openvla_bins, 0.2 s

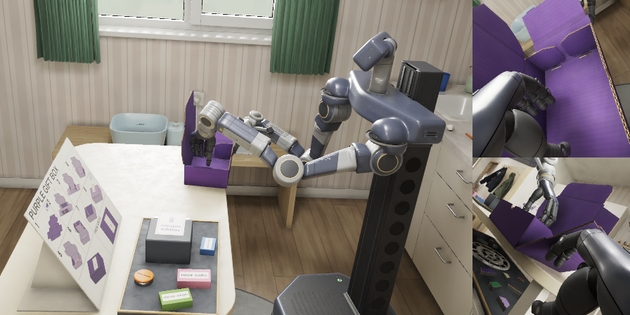R -27 -35 2181, -43 84 -34, -26 -48 -84, 56, tips 15 11 124, 24 83 126, 6 82 125, -9 40 66, -21 39 60. L -105 1 1922, -7 90 43, 24 43 -87, 56, tips 15 -12 124, 21 -83 125, 4 -83 125, -13 -81 122, -27 -83 110. Base. Camera 1747, 7 -90 -43

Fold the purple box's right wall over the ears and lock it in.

128 128 128 128 128 128 150 128 128 128 128 128 128 128 128 128 128 128 128 128 128 128 124 145 136 127 131 130 118 128 126 128 128 130 128 128 129 128 128 128 128 128 128 129 128 128 128
